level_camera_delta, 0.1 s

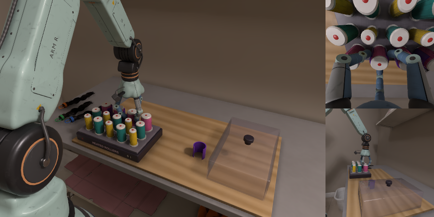R -114 477 753, -1 100 0, -56 0 83, 43, tips 0 -31 146, 26 14 146, -25 14 146. Base. Camera 578, 0 51 86, 100 0 0

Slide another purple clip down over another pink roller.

R500499500500500500502t500499500i501501500m498501500 B500500500
